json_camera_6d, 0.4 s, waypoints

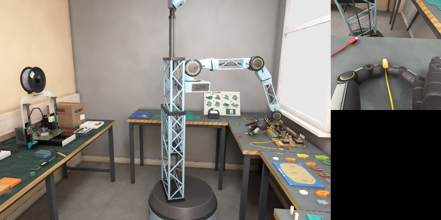R 732 204 1993, -68 60 42, 27 -32 91, 7, tips 0 -17 158, 30 120 161, 0 14 161, -30 124 157. Base. Camera 635, 0 -98 -21
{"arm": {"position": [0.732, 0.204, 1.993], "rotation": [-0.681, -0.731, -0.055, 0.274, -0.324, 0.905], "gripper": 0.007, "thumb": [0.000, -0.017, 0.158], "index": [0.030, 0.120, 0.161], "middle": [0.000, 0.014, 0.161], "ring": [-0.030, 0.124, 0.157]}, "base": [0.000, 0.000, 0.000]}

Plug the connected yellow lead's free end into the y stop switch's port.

{"arm": {"position": [0.731, 0.197, 1.992], "rotation": [-0.680, -0.731, -0.055, 0.274, -0.323, 0.906], "gripper": 0.000, "thumb": [0.000, -0.011, 0.155], "index": [0.030, 0.119, 0.161], "middle": [0.000, 0.003, 0.155], "ring": [-0.030, 0.116, 0.164]}, "base": [0.000, 0.000, 0.000]}
